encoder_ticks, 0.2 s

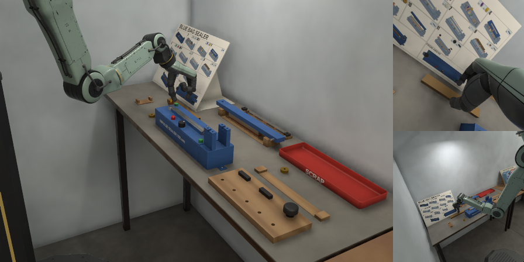R joints -22 12 95 -16 -73 26, 627 180 60, 0 0 -100, 100 -7 0, 24, tips 20 26 148, 20 85 150, 8 52 89, -13 49 79. Torso joints 686. Base. Camera -225 -1154 671, 51 74 -43, 83 -56 2
1800,2179,3129,1868,1214,2343,24,20,26,148,20,85,150,8,52,89,-13,49,79,686,0,0,2048

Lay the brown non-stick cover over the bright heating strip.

1799,2175,3122,1866,1228,2348,25,20,25,148,20,87,150,8,52,90,-13,49,80,686,0,0,2048
